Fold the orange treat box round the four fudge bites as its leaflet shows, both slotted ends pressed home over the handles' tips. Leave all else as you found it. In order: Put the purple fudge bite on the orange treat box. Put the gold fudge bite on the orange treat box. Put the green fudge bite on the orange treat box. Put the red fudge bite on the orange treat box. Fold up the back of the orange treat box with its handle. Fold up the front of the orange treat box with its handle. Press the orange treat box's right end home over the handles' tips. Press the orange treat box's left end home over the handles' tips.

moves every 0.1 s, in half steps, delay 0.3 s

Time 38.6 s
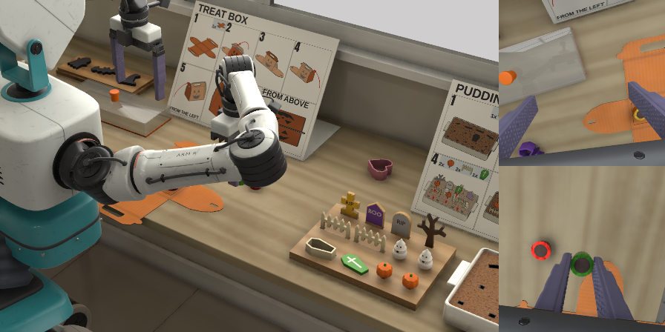C534 R492761630501600500439500421030e504696556 L435742698500600500575500434128e366693722

R396500546e482466590
R396504546e475466593
R405508540e470472587
R420514536
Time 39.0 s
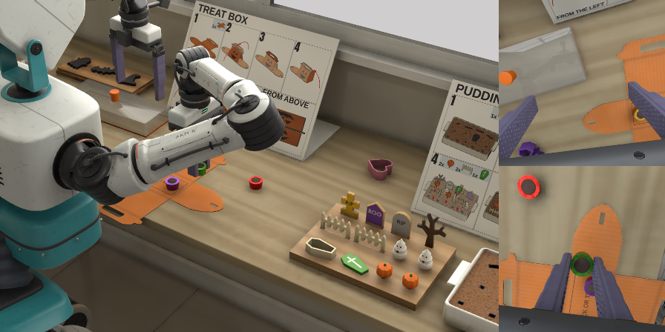C534 R473761638501600499439500421030e503688573 L435742698500600500575500434128e366693721

R441524527
R464534516
R481542509
R494544505
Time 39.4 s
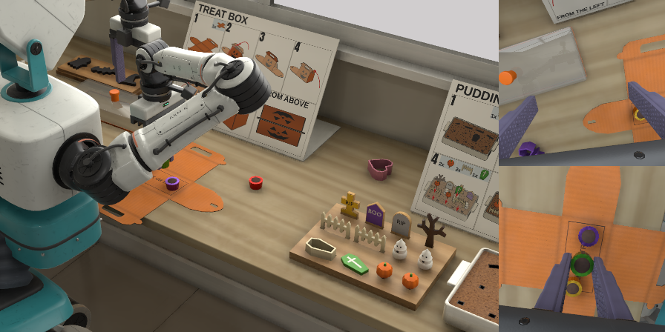C534 R450763648501600499439500421030e497681593 L435742698500600500575500434128e366693721

R499534502
R500516500
hold
hold
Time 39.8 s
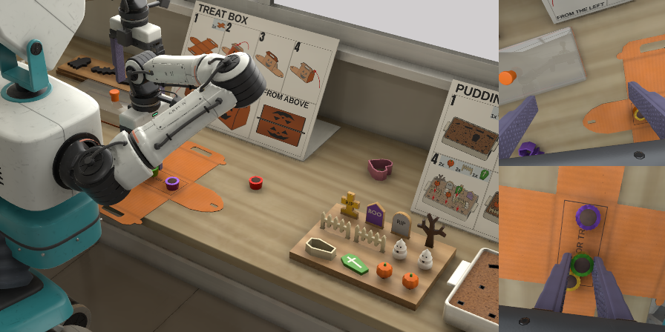C534 R444772651500600500439500421030e496684600 L435742698500600500575500434128e366693721

R500500500500500500518
hold
hold
hold
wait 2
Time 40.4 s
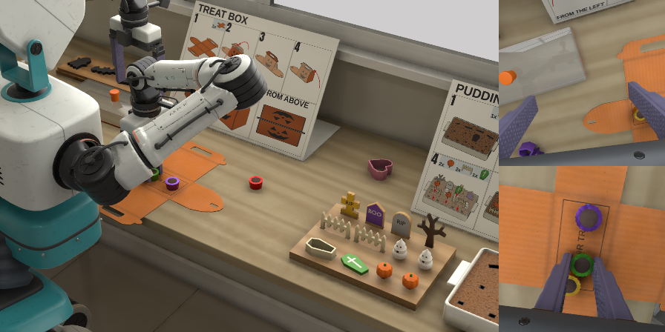C534 R444774651500600500439500421030e496685601 L435742698500600500575500434128e366693722

R501494498
R503468500
R510442500e496474475
R540444496
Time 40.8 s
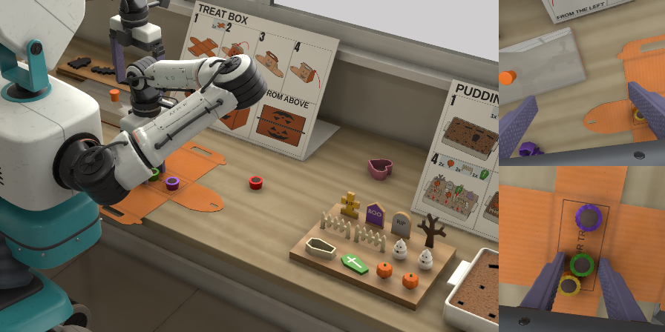C534 R444774651500600500439500421048e496685601 L435742698500600500575500434128e366693722

R572460492
R591478489
R600490488
R605498487
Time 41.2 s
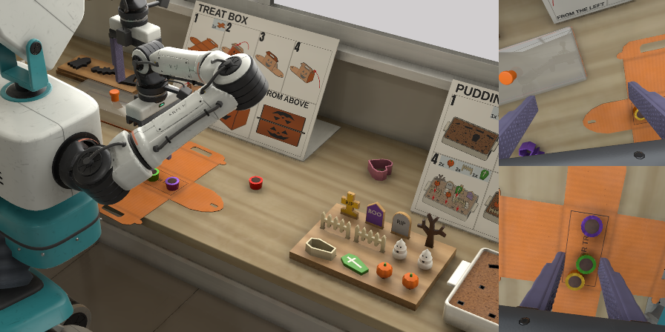C534 R451763650500600500439500421048e497682594 L435742698500600500575499434128e366693722

R605500487e514522446
R604500488
R604498488
R603498487
